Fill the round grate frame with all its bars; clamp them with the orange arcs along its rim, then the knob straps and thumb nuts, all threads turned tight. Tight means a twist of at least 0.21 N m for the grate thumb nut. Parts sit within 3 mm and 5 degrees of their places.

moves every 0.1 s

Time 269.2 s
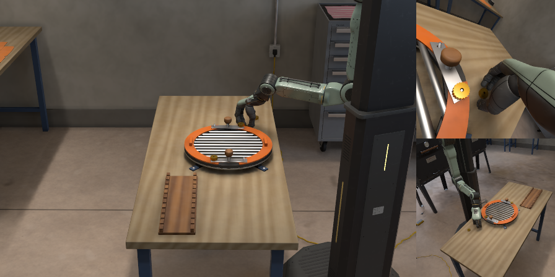C527 R540781833500600500446500584037t519528648i531584650m508585649r487548579e640718778

Rt500504500i500495500m500496500
Ri500495500m500496500
Rt500504500i500495500m500496500
Rt500504500i500495500m500496500
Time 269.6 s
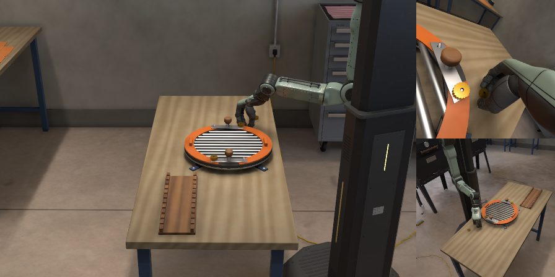C527 R540781833500600500446500584029t519531649i531578650m508580649r487548579e640718778

Rt500504500i500495500m500496500
Rt500505500i500494500m500496500
Rt500505500i500499500m500496501
Rt501500500m500496501
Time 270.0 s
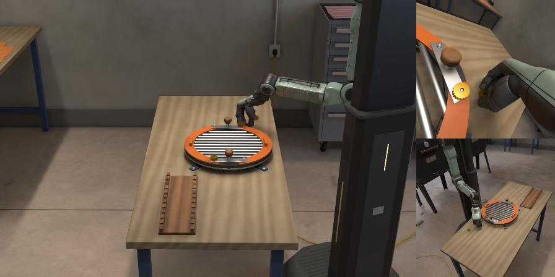C527 R540781833500600500446500584022t519533649i531574651m508576650r487548579e640718778

Rt500503499i499497499m501500500
Rt501507498i499494498m500499498r500500499
Rt501512497i499493498m500498497r500500496
Rt501512497i499493498m500496498
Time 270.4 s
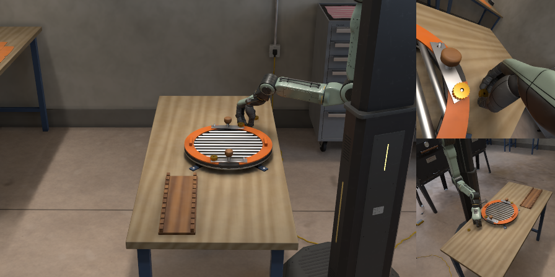C527 R540781833500600500446500584021t519534649i531573650m508575649r487549578e640718778

Rr500500496
Rr500500497
Rr500500497
Rr500501497
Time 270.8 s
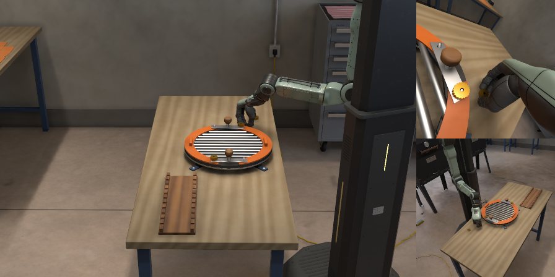C527 R540781833500600500446500584020t519535648i531573650m508575649r487549573e640718778

hold
R500496500r500501497
R500487500
R499475500r500501497
